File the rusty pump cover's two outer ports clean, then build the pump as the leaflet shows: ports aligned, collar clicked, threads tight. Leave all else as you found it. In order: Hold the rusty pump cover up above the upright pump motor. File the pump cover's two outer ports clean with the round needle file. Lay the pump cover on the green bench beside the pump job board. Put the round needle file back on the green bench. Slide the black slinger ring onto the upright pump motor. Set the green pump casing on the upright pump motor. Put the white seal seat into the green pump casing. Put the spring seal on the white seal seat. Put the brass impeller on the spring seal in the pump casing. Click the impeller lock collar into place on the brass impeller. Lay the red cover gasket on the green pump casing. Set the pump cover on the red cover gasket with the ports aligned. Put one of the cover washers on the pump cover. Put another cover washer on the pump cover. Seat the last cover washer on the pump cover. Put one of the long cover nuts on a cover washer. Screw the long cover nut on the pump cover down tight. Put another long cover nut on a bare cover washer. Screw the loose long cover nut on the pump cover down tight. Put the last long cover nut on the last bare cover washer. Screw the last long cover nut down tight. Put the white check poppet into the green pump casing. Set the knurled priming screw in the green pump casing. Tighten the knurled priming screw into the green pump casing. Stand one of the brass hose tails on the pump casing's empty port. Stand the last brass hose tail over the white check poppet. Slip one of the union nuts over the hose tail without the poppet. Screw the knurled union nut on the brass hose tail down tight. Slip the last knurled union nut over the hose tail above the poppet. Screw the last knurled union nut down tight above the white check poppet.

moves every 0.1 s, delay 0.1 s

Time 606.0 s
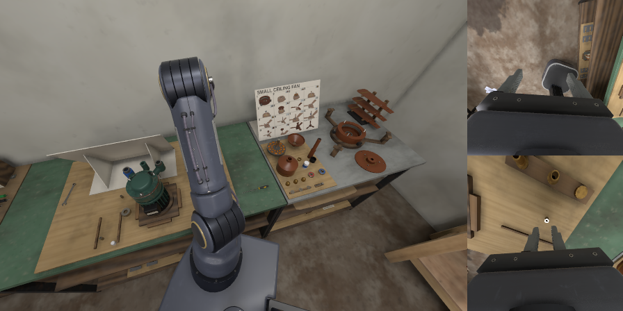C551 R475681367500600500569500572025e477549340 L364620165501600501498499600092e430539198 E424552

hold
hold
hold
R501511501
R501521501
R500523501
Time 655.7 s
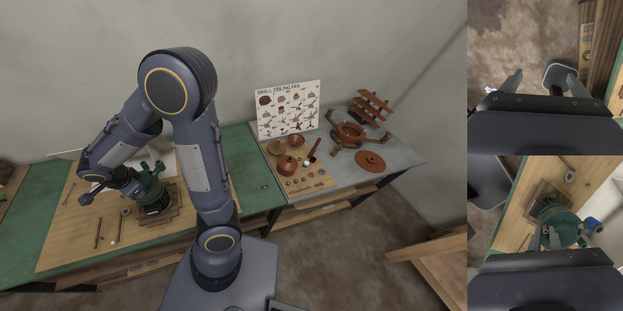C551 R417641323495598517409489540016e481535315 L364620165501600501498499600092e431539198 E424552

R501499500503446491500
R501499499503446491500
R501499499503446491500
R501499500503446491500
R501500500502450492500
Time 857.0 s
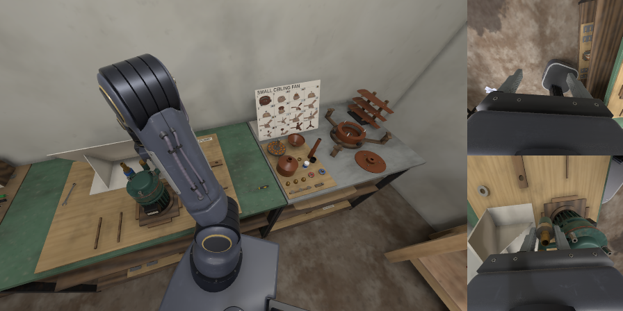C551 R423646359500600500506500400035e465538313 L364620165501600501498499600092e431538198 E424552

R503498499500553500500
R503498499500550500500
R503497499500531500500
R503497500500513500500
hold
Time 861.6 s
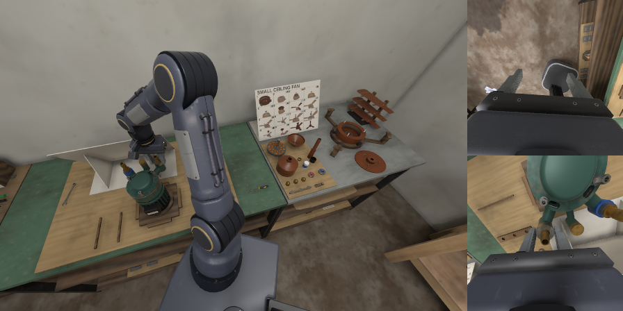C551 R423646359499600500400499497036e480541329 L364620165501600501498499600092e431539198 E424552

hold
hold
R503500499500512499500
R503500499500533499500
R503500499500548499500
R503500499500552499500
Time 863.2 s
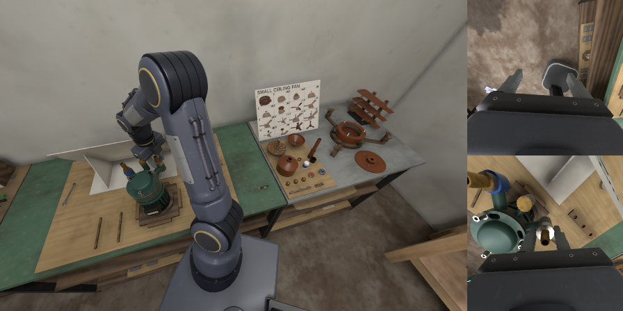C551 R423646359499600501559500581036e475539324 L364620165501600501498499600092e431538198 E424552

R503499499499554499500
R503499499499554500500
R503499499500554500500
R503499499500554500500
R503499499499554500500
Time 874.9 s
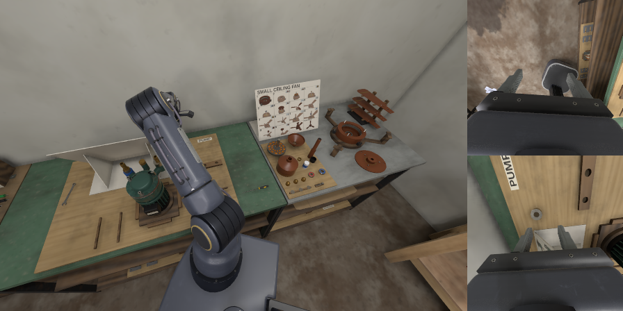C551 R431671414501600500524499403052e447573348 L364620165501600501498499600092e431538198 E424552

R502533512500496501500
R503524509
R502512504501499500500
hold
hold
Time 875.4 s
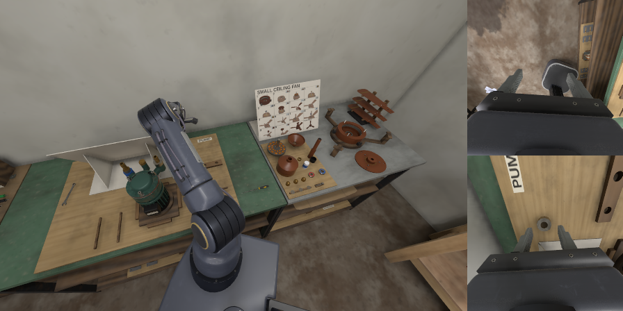C551 R432683418500600500528500404052e447583353 L364620165501600501498499600092e431538198 E424552

R500498499
hold
hold
R500498499
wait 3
R500510499
R500521500
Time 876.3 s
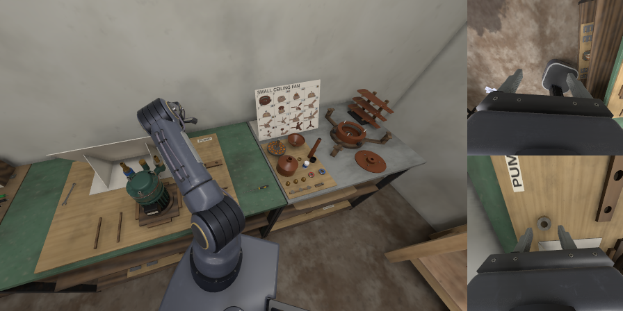C551 R431683418500600500528500404052e447583353 L364620165501600501498499600092e431538198 E424552

R500523501
R501518500
R501514499
R501512499
R501507499
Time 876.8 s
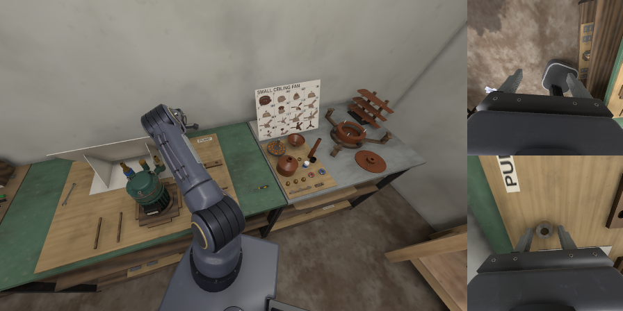C551 R431693418500600500528500404052e446590356 L364620165501600501498499600092e431538198 E424552

hold
hold
R500498499500500500460
R500499499500500500460
R501499499500500500460
R501499499
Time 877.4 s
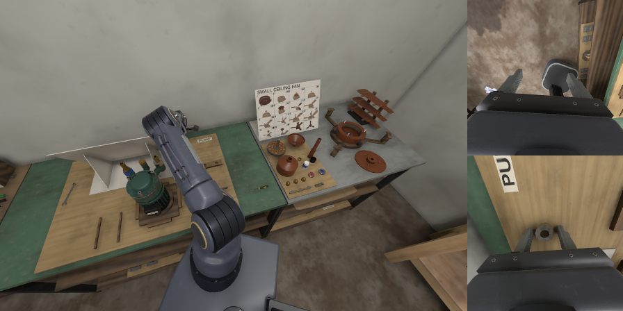C551 R431695418500600500528500404037e446591356 L364620165501600501498499600092e431538198 E424552

R501499499500500500464
hold
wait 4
R500487499
R499473497500498500500
R497461492500495500500
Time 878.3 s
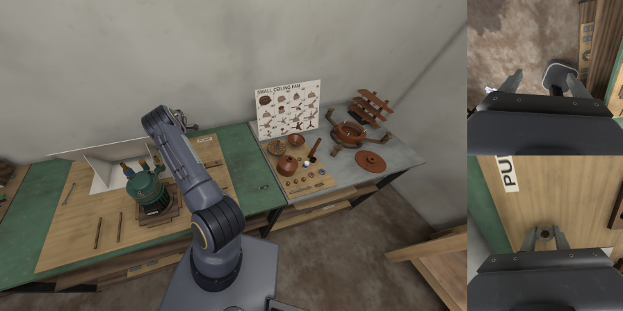C551 R431690418500600500529500404036e446587354 L364620165501600501498499600092e431538198 E424552

R494454487500492500500
R492450485500490500500
R492449484500490500500
R492447484500489500500
R492447483500488500500
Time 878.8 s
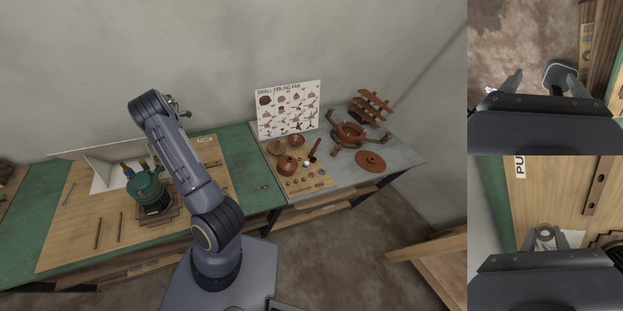C551 R427664411500600500545500411036e449568345 L364620165501600501498499600092e431538198 E424552

R491450482500488500500
R489449480500488500500
R488452477499486499500
R487454475499484500500
R485456473500482500500
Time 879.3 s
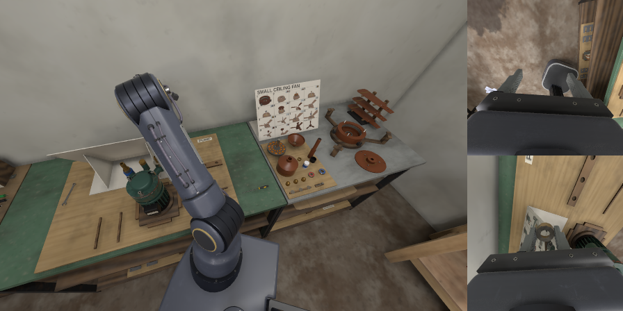C551 R420638400500600500566500425036e454554334 L364620165501600501498499600092e431538198 E424552

R483457470500480500500
R482468466500478500500
R479477462500475500500
R477489458500472499500
R475496455499470499500
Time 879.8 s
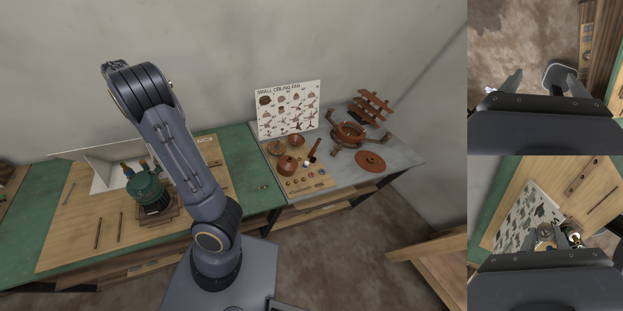C551 R409623382500600501592500460036e460545324 L364620165501600501498499600092e431538198 E424552

R474503453499468500500
R475507454500468500500
R476512457500471500500
R479514462500475500500
R484513470499480501500
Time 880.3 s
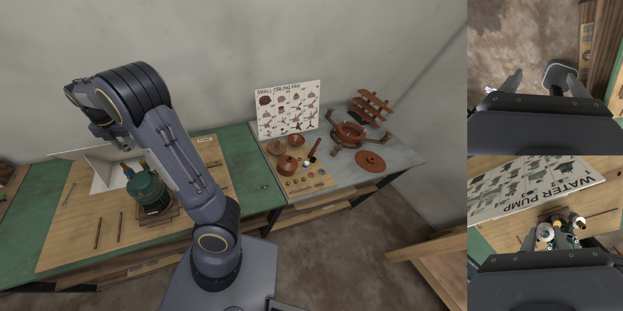C551 R396628359501600501599499514036e458543319 L364620165501600501498499600092e431538198 E424552

R488510478500485501500
R494505488500492500500
hold
hold
hold
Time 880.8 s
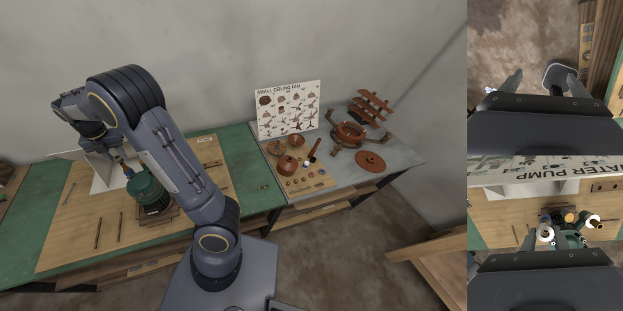C551 R393631353500600500596499528036e457543318 L364620165501600501498499600092e431538198 E424552

hold
hold
R502499501
hold
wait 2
R502504495
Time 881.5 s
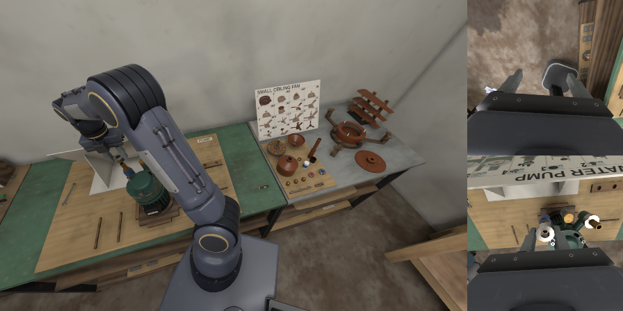C551 R393631353500600500596499528036e457543318 L364620165501600501498499600092e431538198 E424552

R503509491
R503511492
R502510496
R501509499
R501508500
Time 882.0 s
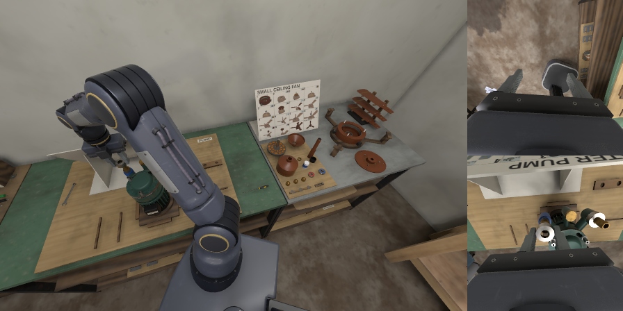C551 R393637351501600500596499528036e456543318 L364620165501600501498499600092e431538198 E424552

R501507500
R501505500
hold
hold
R501499499
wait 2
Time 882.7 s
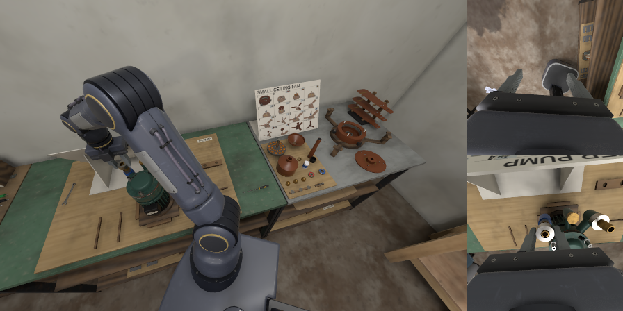C551 R393639351500600500596499528036e455544318 L364620165501600501498499600092e431538198 E424552

hold
R501506500
R502511500
R502512499
R502508499
R501506500
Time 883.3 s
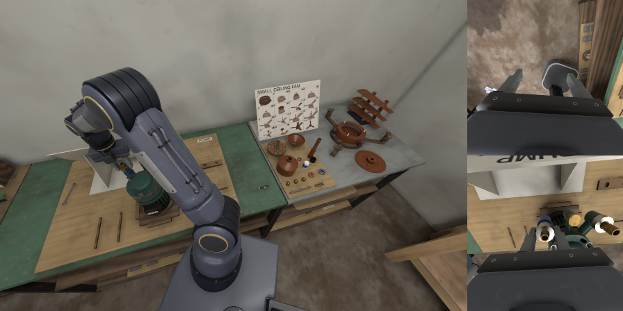C551 R394644350501600500596499528036e453545319 L364620165501600501498499600092e431538198 E424552

R501504500
R501503500
hold
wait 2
R501504500500504500500
R501504500500523500500
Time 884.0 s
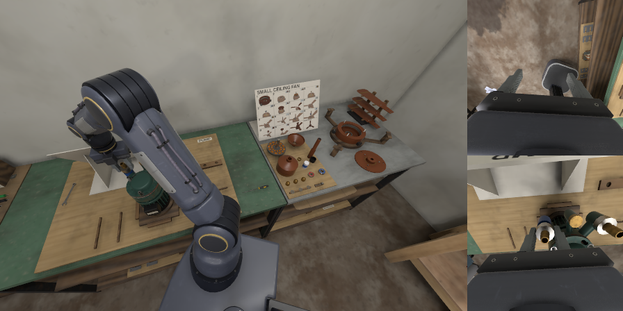C551 R393644351500600500596500528036e453545319 L364620166501600501498499600092e430539199 E424552

R501504500500544500500
R502504500500554499500e487501484
R502501501500556500500e487501483
R502500500501556500500
R502500500500557500500
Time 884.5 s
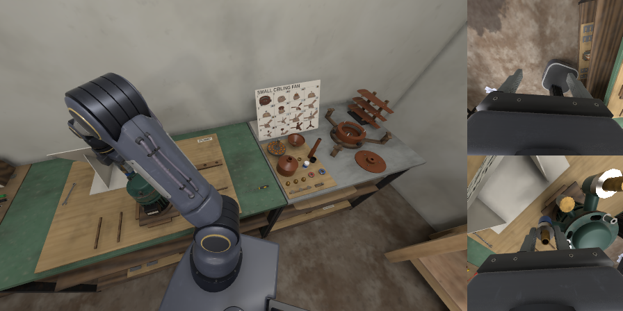C551 R393645351500600500585500447035e448545312 L364620165501600501498499600092e431538198 E424552

R503500500500556500500
R503500500500557500500
R503500500500556500500
R503500500500552499500
R503500500500534499500
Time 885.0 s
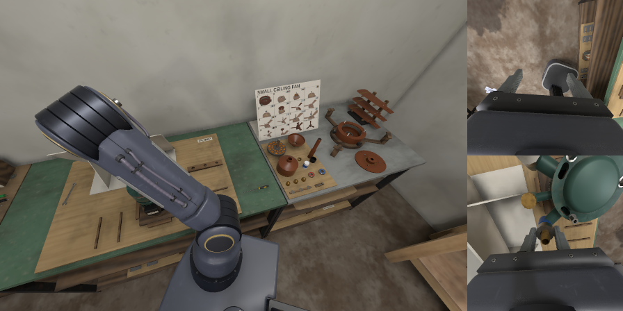C551 R393645351500600500500500400035e443547303 L364620165501600501498499600092e431538198 E424552

hold
hold
hold
R503500500500500500510
hold
hold
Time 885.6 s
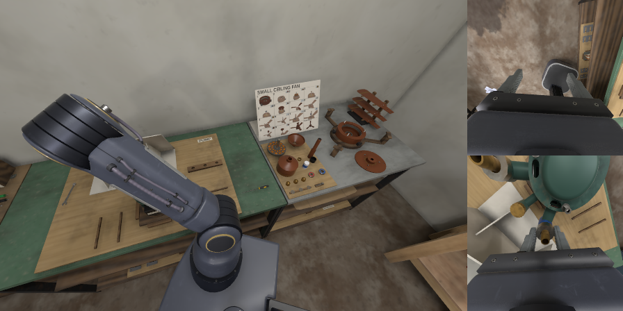C551 R393645351499600500479500402036e442547302 L364620165501600501498499600092e431538198 E424552

hold
R501499499500488500500
R500499499500468500500
R501499500500454500500
R501499500500449500500
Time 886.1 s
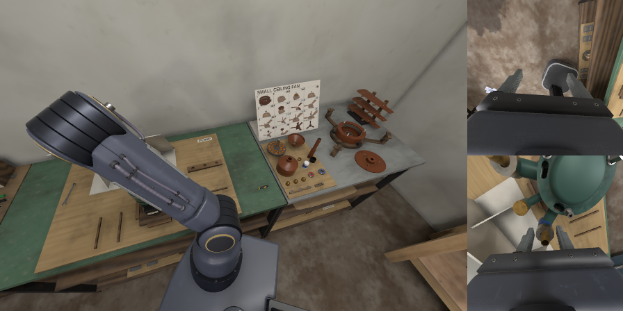C551 R394646351500600500509500400045e444546306 L364620165501600501498499600092e431538198 E424552

R501499500500448500500
R501499500500448500500
R501499500500448500500
R501499500500448500500
R501499500500449500500
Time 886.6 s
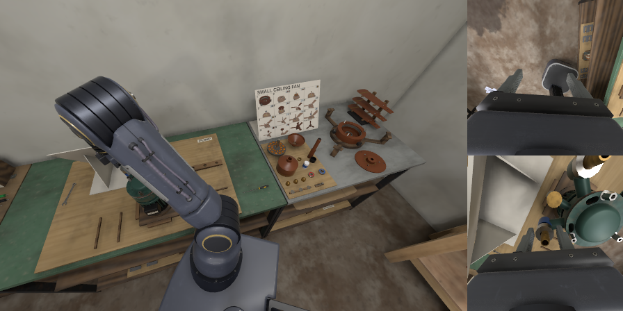C551 R394646351500600500587500451045e449545314 L364620165501600501498499600092e431538198 E424552

R501500500500449500500
R501500499500449500500
R501499499500449500500
R501499500500449500500
R501499500500448500500
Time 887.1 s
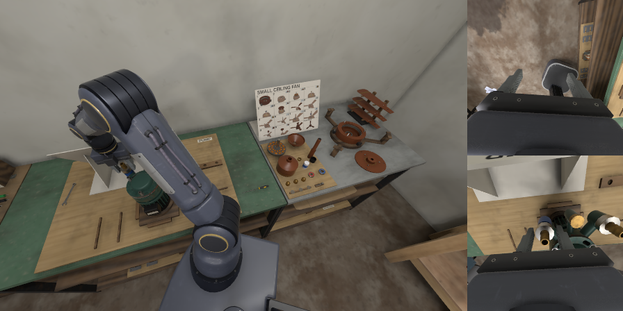C551 R394646351500600500590500543045e454546320 L364620165501600501498499600092e431538198 E424552

R501499499500448500500
R501499499500448500500
R501500500500448499500
R501500500500449499500
R501499499500448500500
